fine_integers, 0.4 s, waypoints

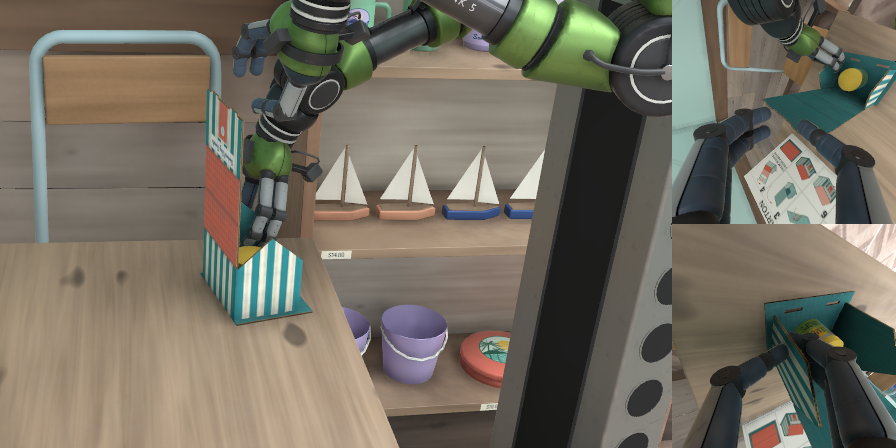R 374 -168 801, 32 42 -85, -17 91 38, 0, tips 0 -3 140, 12 9 147, -12 9 146. L 419 -62 1057, 16 -75 -64, -9 64 -76, 28, tips 0 23 145, 12 -22 147, -12 -22 146. Base. Camera 802 922 1384, -41 -81 -43, -90 42 8
37447,-16766,80060,-1422,27202,5899,0,0,-270,14028,1151,918,14687,-1152,903,14640,41915,-6186,105714,-2277,27463,-12703,2791,0,2289,14532,1151,-2229,14665,-1151,-2195,14645,0,0,0

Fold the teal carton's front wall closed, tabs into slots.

37130,-16681,79330,-1409,27372,5878,4,0,1904,12718,1151,-1544,13290,-1151,-1538,13379,45483,-8960,103615,-2298,27471,-12685,2814,0,2276,14454,1152,-2305,14643,-1152,-2279,14642,9,-10,-1
